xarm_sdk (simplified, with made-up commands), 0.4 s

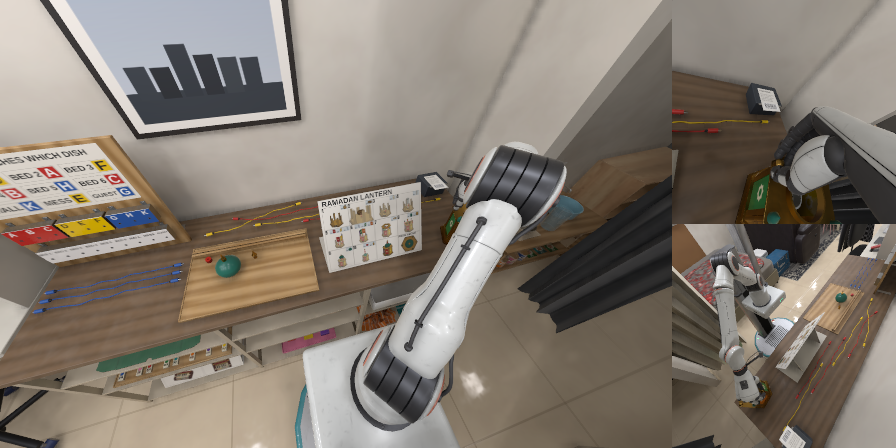R 559 -543 949, 1 0 -100, 76 -65 1, 9, tips 23 50 177, 31 83 178, 8 78 177, -14 59 88, -31 59 79. Base. Head -15 48. Camera 17 133 1597, 65 -17 -74, -26 -97 0
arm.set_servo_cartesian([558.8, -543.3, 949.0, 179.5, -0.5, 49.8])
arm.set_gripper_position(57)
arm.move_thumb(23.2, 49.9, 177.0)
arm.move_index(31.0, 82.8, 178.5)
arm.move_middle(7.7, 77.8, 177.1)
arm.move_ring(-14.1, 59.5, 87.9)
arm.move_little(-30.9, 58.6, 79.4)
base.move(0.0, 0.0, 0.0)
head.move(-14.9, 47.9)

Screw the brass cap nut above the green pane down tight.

arm.set_servo_cartesian([559.0, -542.4, 948.8, 179.5, -0.5, 49.8])
arm.set_gripper_position(68)
arm.move_thumb(28.7, 47.7, 175.8)
arm.move_index(30.4, 88.2, 177.5)
arm.move_middle(1.2, 75.6, 176.7)
arm.move_ring(-14.2, 59.5, 88.1)
arm.move_little(-30.5, 58.6, 79.4)
head.move(-15.0, 47.9)
